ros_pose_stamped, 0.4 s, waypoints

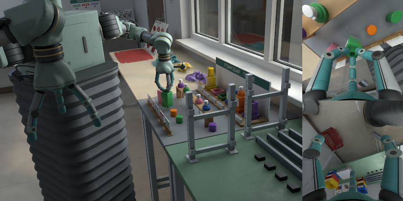R 437 -285 334, 0 0 -100, 0 100 0, 142, tips 0 -82 147, 71 41 147, -71 41 147. L 119 487 107, 0 0 -100, 83 -56 0, 17, tips 0 15 146, 14 -9 146, -15 -9 146. Base. Camera 1024 -613 620, -63 68 -37, 76 65 -9
right_pose: {position: {x: 0.4369, y: -0.2846, z: 0.3337}, orientation: {x: 0.000, y: -1.000, z: 0.000, w: 0.001}}
right_gripper: {position: 0.1421}
right_thumb: {thumb_x: 0.0000, thumb_y: -0.0818, thumb_z: 0.1467}
right_index: {index_x: 0.0707, index_y: 0.0408, index_z: 0.1467}
right_middle: {middle_x: -0.0707, middle_y: 0.0408, middle_z: 0.1467}
left_pose: {position: {x: 0.1191, y: 0.4875, z: 0.1070}, orientation: {x: 0.883, y: 0.470, z: -0.003, w: 0.000}}
left_gripper: {position: 0.0170}
left_thumb: {thumb_x: 0.0000, thumb_y: 0.0154, thumb_z: 0.1462}
left_index: {index_x: 0.0143, index_y: -0.0085, index_z: 0.1463}
left_middle: {middle_x: -0.0152, middle_y: -0.0085, middle_z: 0.1457}
base: {forward: 0.0000, left: 0.0000, turn_left: 0.000}

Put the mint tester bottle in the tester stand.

right_pose: {position: {x: 0.4367, y: -0.2848, z: 0.3339}, orientation: {x: 0.000, y: -1.000, z: 0.000, w: 0.001}}
left_pose: {position: {x: 0.1343, y: 0.5005, z: 0.1970}, orientation: {x: 0.832, y: 0.555, z: -0.002, w: 0.000}}
left_gripper: {position: 0.0016}
left_thumb: {thumb_x: 0.0000, thumb_y: 0.0034, thumb_z: 0.1402}
left_index: {index_x: -0.0007, index_y: 0.0005, index_z: 0.1373}
left_middle: {middle_x: -0.0007, middle_y: 0.0000, middle_z: 0.1377}
base: {forward: 0.0000, left: 0.0003, turn_left: 0.001}
